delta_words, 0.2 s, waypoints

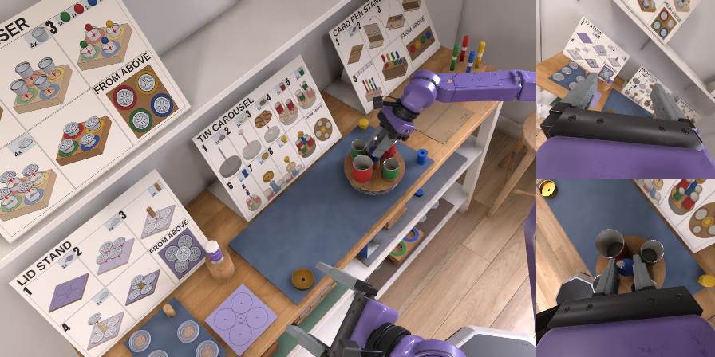R 146 1042 876, -57 80 -20, -32 0 95, 28. L -35 695 296, -72 26 65, 51 -44 74, 94. Camera 1173, -12 79 61, 99 15 0

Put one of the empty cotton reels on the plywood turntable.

R down 1 cw 1 open 10 L away 1 tipaway 0
